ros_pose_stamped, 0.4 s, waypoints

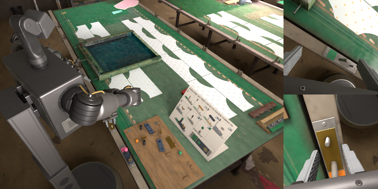R 338 23 795, 0 0 -100, -95 30 0, 45. L 429 427 939, 50 -18 -85, 0 -98 20, 110. Base. Camera -140 -758 1960, 51 50 -70, 69 -72 -1
right_pose: {position: {x: 0.3378, y: 0.0228, z: 0.7950}, orientation: {x: 0.591, y: -0.807, z: -0.002, w: 0.002}}
right_gripper: {position: 0.0453}
left_pose: {position: {x: 0.4288, y: 0.4269, z: 0.9392}, orientation: {x: 0.961, y: 0.028, z: 0.258, w: 0.099}}
left_gripper: {position: 0.1100}
base: {forward: 0.0000, left: 0.0000, turn_left: 0.000}

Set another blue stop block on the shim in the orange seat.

right_pose: {position: {x: 0.3378, y: 0.0217, z: 0.8129}, orientation: {x: 0.590, y: -0.808, z: -0.002, w: 0.001}}
right_gripper: {position: 0.0451}
base: {forward: -0.0001, left: 0.0000, turn_left: 0.000}
